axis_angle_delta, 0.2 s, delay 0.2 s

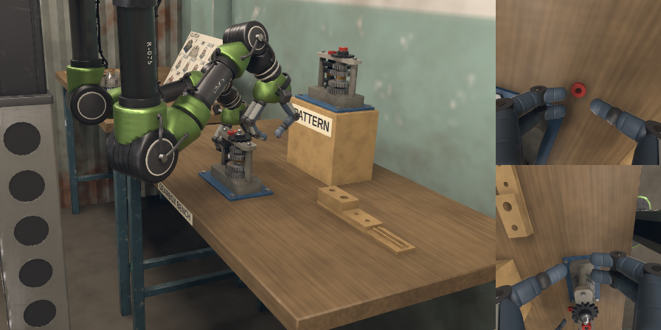R 411 -99 177, 0 0 -100, -100 0 0, 26, tips 0 -22 129, 12 21 130, -12 21 130. L 475 231 39, -1 0 -100, 96 27 -1, 27, tips 0 23 129, 12 -22 131, -12 -22 130. Base. Camera -190 -1169 529, 43 84 -32, 90 -44 3

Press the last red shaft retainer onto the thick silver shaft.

right gripper: 2.7; thumb: 0.0 0.0 0.0; index: 0.0 0.0 0.0; middle: 0.0 0.0 0.0
left position: 0.1 -0.1 -1.6; rotation: 0.02 -1.00 -0.04 0.5; gripper: 2.7; thumb: 0.0 0.0 0.0; index: 0.0 0.0 0.0; middle: 0.0 0.0 0.0
base: 0.0 0.0 0.0
